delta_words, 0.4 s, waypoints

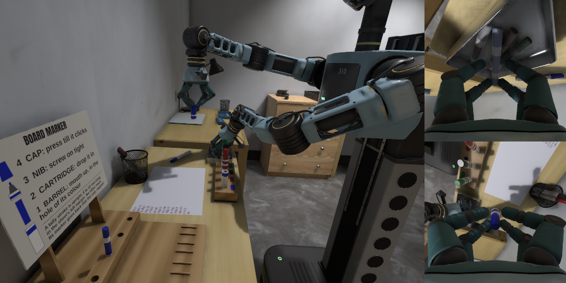R -53 150 767, 0 100 0, -92 0 -38, 16, tips 19 -16 109, 19 16 109, -19 14 130, -19 -14 129. L 43 374 943, -42 83 38, -67 0 -74, 30, tips 19 23 131, 19 -23 131, -19 -12 128, -19 12 128. Base. Camera 415, 2 34 94, 100 -4 0

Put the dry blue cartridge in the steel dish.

R right 0 open 1t500500500i500500500m500485493r500514493 L left 1 tipaway 0 close 1i500500500m500497499r500503499 B500500500
